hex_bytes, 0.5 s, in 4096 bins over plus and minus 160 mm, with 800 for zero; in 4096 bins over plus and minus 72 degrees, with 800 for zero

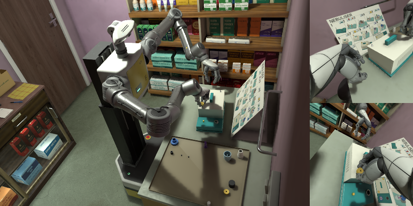R 100 1027 1140, -1 100 0, 63 0 77, 18, tips 16 35 134, 26 68 135, 7 69 136, -11 47 60. L 196 1060 1383, -12 93 -36, -83 11 54, 32, tips 15 -27 134, 26 -75 135, 7 -75 135, -11 -44 71. Base. Camera 1168, -12 65 75, 98 18 0

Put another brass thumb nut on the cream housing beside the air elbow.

7FE7FD870800800800F98800800800800800800800800800800800800800800800800800800B1B800800800800800800800800800800800800800800800
